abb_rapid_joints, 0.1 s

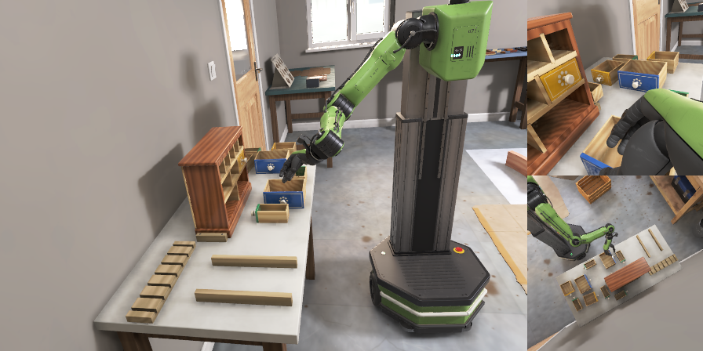R joints 6 46 79 -113 169, 321 -626 134, 12 -64 -76, -99 -15 -3, 25, tips 15 27 124, 21 67 126, 4 67 126, -13 68 122. Torso joints 770. Base. Camera 1426 -553 663, -90 -12 -42, -8 99 -11
MoveAbsJ [5.7,46.5,79.5,-113.5,169.2], vmax, fine, tool0;
g_MoveTo 24.7;
Set_thumb [15.0,27.0,124.3];
Set_index [21.3,66.7,125.6];
Set_middle [3.7,66.8,125.6];
Set_ring [-12.9,67.6,121.6];
Set_torso [770.3];
Set_base [0.0,0.0,0.0];

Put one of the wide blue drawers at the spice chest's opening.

MoveAbsJ [10.1,45.8,72.5,-113.7,168.2], vmax, fine, tool0;
Set_thumb [15.1,26.4,125.1];
Set_index [20.5,67.1,125.6];
